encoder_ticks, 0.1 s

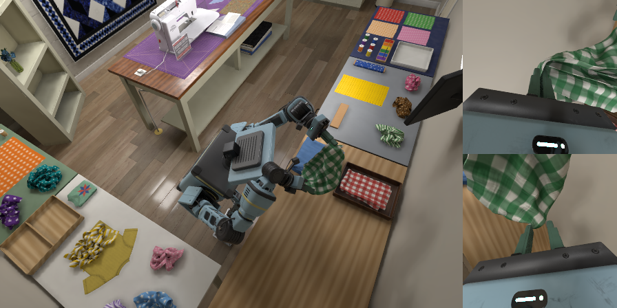R joints 156 21 -69 82 -92 90 -22, 541 -47 550, 69 31 -66, 72 -16 67, 29. L joints 155 33 -63 84 74 -65 -48, 564 120 690, 88 -46 -11, -15 -6 -99, 3. Torso joints 372. Base. Camera 568 -606 1576, -33 46 -82, 87 49 -8
3820,2289,1259,2975,997,3071,1797,29,3815,2423,1330,3007,2887,1305,1502,3,372,0,0,2048

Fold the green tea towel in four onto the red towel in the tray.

3820,2289,1259,2975,997,3071,1797,45,3824,2389,1341,2986,2857,1271,1491,4,373,0,0,2048
